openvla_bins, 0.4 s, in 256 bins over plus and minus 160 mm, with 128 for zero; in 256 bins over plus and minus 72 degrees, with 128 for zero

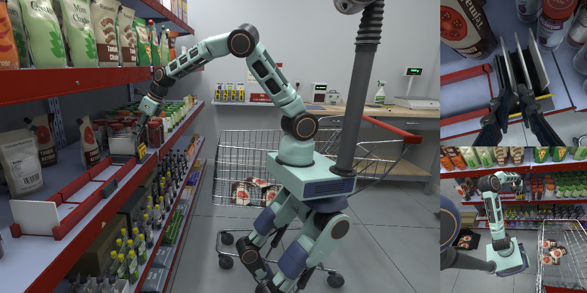R -365 -51 1069, -52 80 30, 7 -31 95, 16. Base. Camera 1317, 2 -95 -32

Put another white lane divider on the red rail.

112 142 133 129 128 128 30 128 128 128
